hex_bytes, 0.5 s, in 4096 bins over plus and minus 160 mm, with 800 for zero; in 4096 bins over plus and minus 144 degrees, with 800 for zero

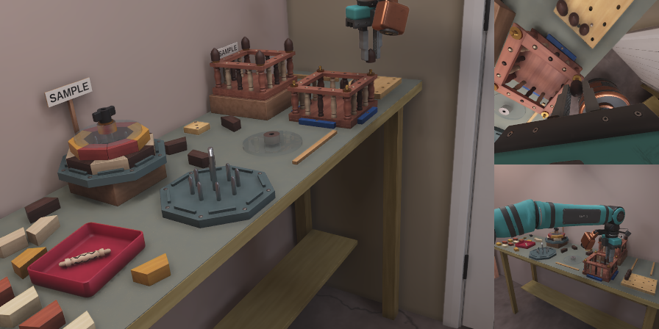R 276 324 1328, 0 100 0, 95 0 32, 22. Camera 1324, -4 41 91, 100 9 0

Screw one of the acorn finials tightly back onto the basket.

8018048EA800800800FFC
